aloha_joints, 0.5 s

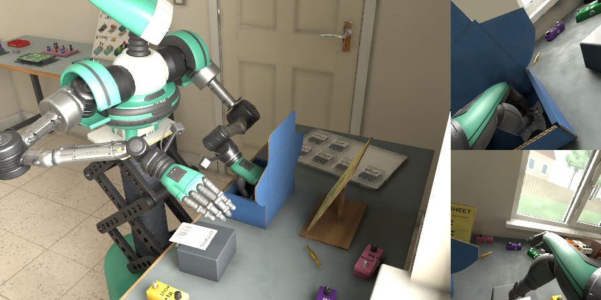R joints 57 80 -50 123 37 -42 81, 577 -261 989, 45 34 -82, 89 -26 38, 96, tips 15 -12 123, 21 106 124, 4 106 125, -13 107 122, -28 104 102. L joints 55 13 -64 101 3 -95 71, 525 -33 832, 14 2 -99, -98 -15 -14, 0, tips 16 -33 123, 21 -48 125, 5 -48 125, -13 -48 121, -28 -50 109. Torso joints 212. Base. Camera 1118 -869 1598, -56 67 -49, 78 62 -4
[0.953, 0.219, -1.123, 1.764, 0.059, -1.664, 1.235, 0.00, 0.016, -0.033, 0.123, 0.021, -0.048, 0.125, 0.005, -0.048, 0.125, -0.013, -0.048, 0.121, -0.028, -0.050, 0.109, 1.001, 1.389, -0.870, 2.138, 0.642, -0.734, 1.416, 1.00, 0.015, -0.012, 0.123, 0.021, 0.106, 0.124, 0.004, 0.106, 0.125, -0.013, 0.107, 0.122, -0.028, 0.104, 0.102, 0.212, 0.000, 0.000, 0.000]

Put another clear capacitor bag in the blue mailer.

[0.951, 0.220, -1.124, 1.763, 0.058, -1.661, 1.236, 0.27, 0.015, -0.027, 0.124, 0.021, -0.068, 0.125, 0.004, -0.068, 0.125, -0.012, -0.068, 0.122, -0.028, -0.069, 0.109, 1.001, 1.388, -0.870, 2.138, 0.642, -0.734, 1.416, 1.00, 0.015, -0.012, 0.123, 0.021, 0.106, 0.124, 0.004, 0.106, 0.125, -0.013, 0.107, 0.122, -0.028, 0.104, 0.102, 0.212, 0.000, 0.000, 0.000]
